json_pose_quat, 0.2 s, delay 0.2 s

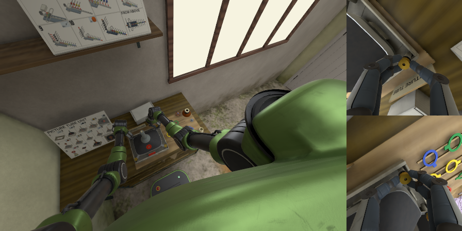R 580 -96 879, -10 -21 -97, -39 -89 23, 13, tips 0 -17 145, 12 16 146, -12 12 146. L 586 150 880, -19 -13 -97, 77 59 -23, 13, tips 0 19 144, 12 -13 146, -12 -10 145. Base. Camera 98 -30 1820, 47 -23 -85, -43 -90 0
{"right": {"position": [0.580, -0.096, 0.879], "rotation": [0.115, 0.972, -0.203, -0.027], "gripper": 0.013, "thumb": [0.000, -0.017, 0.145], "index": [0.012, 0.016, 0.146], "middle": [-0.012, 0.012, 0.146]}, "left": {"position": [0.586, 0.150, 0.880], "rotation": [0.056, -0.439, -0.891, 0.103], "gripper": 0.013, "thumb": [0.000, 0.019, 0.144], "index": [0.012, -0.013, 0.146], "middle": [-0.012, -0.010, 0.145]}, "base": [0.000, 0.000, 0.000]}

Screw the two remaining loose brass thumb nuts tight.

{"right": {"position": [0.583, -0.095, 0.880], "rotation": [0.110, 0.959, -0.260, -0.029], "gripper": 0.000, "thumb": [0.000, -0.008, 0.142], "index": [0.012, 0.008, 0.143], "middle": [-0.012, -0.001, 0.141]}, "left": {"position": [0.587, 0.149, 0.880], "rotation": [0.075, -0.647, -0.754, 0.087], "gripper": 0.000, "thumb": [0.000, 0.007, 0.140], "index": [0.012, -0.001, 0.142], "middle": [-0.012, -0.004, 0.143]}}
